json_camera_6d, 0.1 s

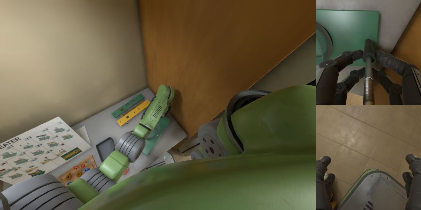R 313 691 866, 37 69 62, -49 71 -50, 126, tips 18 -74 147, 18 74 147, -18 74 147, -18 -74 147. L 41 61 776, 0 50 87, 56 -72 41, 16, tips 19 16 146, 18 -16 147, -18 -7 147, -18 7 147. Base. Head -20 60. Camera 1661, 0 -50 -87
{"right": {"position": [0.313, 0.691, 0.866], "rotation": [0.786, 0.120, -0.607, -0.495, 0.710, -0.501], "gripper": 0.126, "thumb": [0.018, -0.074, 0.147], "index": [0.018, 0.074, 0.147], "middle": [-0.018, 0.074, 0.147], "ring": [-0.018, -0.074, 0.147]}, "left": {"position": [0.041, 0.061, 0.776], "rotation": [-0.829, -0.486, 0.275, 0.559, -0.718, 0.414], "gripper": 0.016, "thumb": [0.019, 0.016, 0.146], "index": [0.018, -0.016, 0.147], "middle": [-0.018, -0.007, 0.147], "ring": [-0.018, 0.007, 0.147]}, "base": [0.000, 0.000, 0.000], "head": [-0.348, 1.048]}

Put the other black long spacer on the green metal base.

{"right": {"position": [0.313, 0.691, 0.866], "rotation": [0.785, 0.120, -0.607, -0.495, 0.711, -0.500], "gripper": 0.126, "thumb": [0.018, -0.074, 0.147], "index": [0.018, 0.074, 0.147], "middle": [-0.018, 0.074, 0.147], "ring": [-0.018, -0.074, 0.147]}, "left": {"position": [0.040, 0.061, 0.777], "rotation": [-0.829, -0.486, 0.275, 0.559, -0.719, 0.414], "gripper": 0.022, "thumb": [0.019, 0.020, 0.146], "index": [0.018, -0.020, 0.147], "middle": [-0.018, -0.012, 0.147], "ring": [-0.018, 0.012, 0.147]}, "base": [0.000, 0.000, 0.000], "head": [-0.348, 1.048]}
